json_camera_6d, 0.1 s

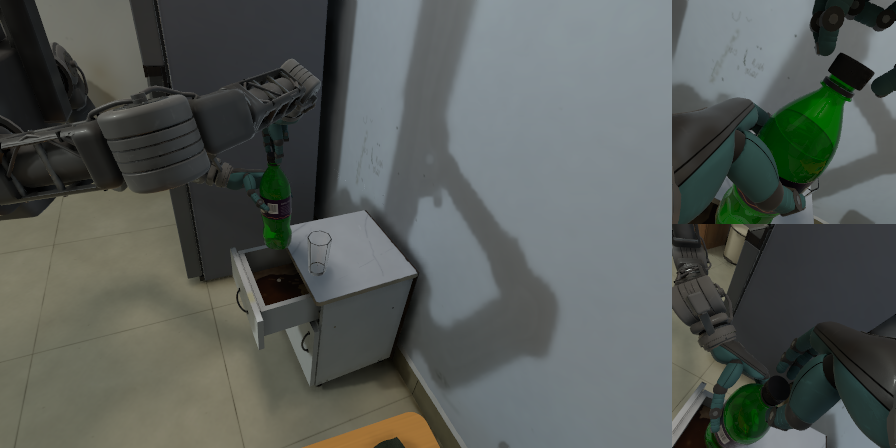R -147 -170 919, -9 79 61, -38 -59 71, 44, tips 15 18 124, 24 76 126, 6 76 125, -10 40 66. L -153 -59 990, 66 73 -17, -63 42 -65, 65, tips 14 -8 124, 20 -87 126, 3 -89 125, -13 -90 121. Base. Camera 766, 9 -79 -61
{"right": {"position": [-0.147, -0.170, 0.919], "rotation": [-0.922, 0.162, -0.351, -0.376, -0.590, 0.714], "gripper": 0.044, "thumb": [0.015, 0.018, 0.124], "index": [0.024, 0.076, 0.126], "middle": [0.006, 0.076, 0.125], "ring": [-0.010, 0.040, 0.066]}, "left": {"position": [-0.153, -0.059, 0.990], "rotation": [0.400, -0.542, -0.739, -0.632, 0.421, -0.651], "gripper": 0.065, "thumb": [0.014, -0.008, 0.124], "index": [0.020, -0.087, 0.126], "middle": [0.003, -0.089, 0.125], "ring": [-0.013, -0.090, 0.121]}, "base": [0.000, 0.000, 0.000]}

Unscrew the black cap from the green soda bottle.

{"right": {"position": [-0.147, -0.172, 0.919], "rotation": [-0.995, -0.092, -0.033, 0.031, -0.613, 0.789], "gripper": 0.043, "thumb": [0.015, 0.018, 0.124], "index": [0.024, 0.076, 0.125], "middle": [0.006, 0.076, 0.125], "ring": [-0.010, 0.041, 0.065]}, "left": {"position": [-0.153, -0.061, 0.989], "rotation": [0.401, -0.541, -0.739, -0.629, 0.423, -0.652], "gripper": 0.051, "thumb": [0.019, -0.037, 0.121], "index": [0.021, -0.069, 0.124], "middle": [0.004, -0.080, 0.124], "ring": [-0.013, -0.084, 0.121]}, "base": [0.000, 0.000, 0.000]}
